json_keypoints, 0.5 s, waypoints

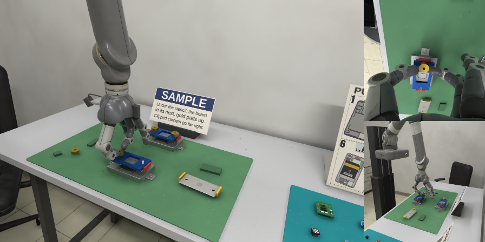R 485 -97 874, 0 0 -100, 98 21 0, 23, tips 0 -25 158, 30 97 176, 0 21 160, -30 97 175. Camera 59 -571 1254, 77 49 -41, 56 -83 6
{"arm": {"points": [484.6, -96.4, 993.5, 463.9, -101.0, 873.5, 505.5, -92.0, 873.5], "thumb": [0.0, -24.8, 158.3], "index": [30.3, 96.6, 175.8], "middle": [0.0, 21.0, 159.9], "ring": [-30.3, 97.3, 175.2]}}

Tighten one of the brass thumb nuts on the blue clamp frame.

{"arm": {"points": [483.5, -96.0, 993.6, 477.7, -115.9, 873.5, 489.7, -75.6, 873.6], "thumb": [0.0, -23.8, 158.4], "index": [30.3, 123.6, 157.7], "middle": [0.0, 21.2, 159.8], "ring": [-30.3, 123.5, 157.7]}}
